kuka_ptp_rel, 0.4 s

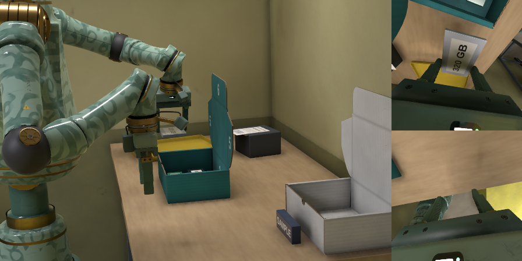R joints -2 48 -9 134 102 -139 92, 282 -311 965, 0 0 -100, 1 -100 0, 70. L joints 69 37 -84 106 108 -125 23, 412 202 978, -1 25 -97, -100 -1 1, 70. Torso joints 433. Base. Camera 160 -1687 1377, 17 96 -21, 98 -18 -5

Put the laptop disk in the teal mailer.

R: PTP_REL {A1 0.04, A2 0.06, A3 -0.05, A4 0.07, A5 0.06, A6 -0.02, A7 0.11}
L: PTP_REL {A1 1.43, A2 -18.06, A3 -1.81, A4 -13.46, A5 0.63, A6 -1.44, A7 4.05}
L: GRIP(65.8)
